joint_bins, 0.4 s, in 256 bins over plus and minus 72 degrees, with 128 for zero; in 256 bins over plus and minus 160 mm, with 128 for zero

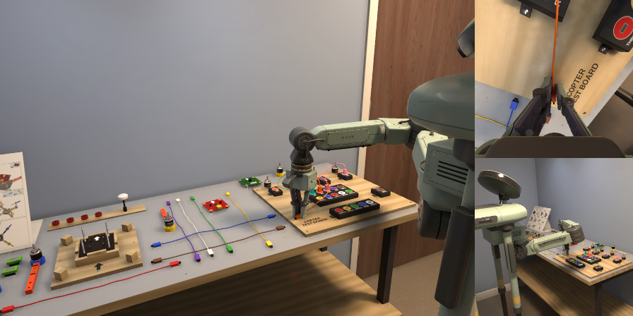R joints 47 105 -85 119 -75 87 -41, 634 99 31, 0 0 -100, -93 -38 0, 8. Torso joints 592. Base. Camera -172 634 539, 88 -35 -31, -38 -92 -5

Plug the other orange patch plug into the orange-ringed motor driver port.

129 131 133 126 133 132 124 17 128 128 128 128
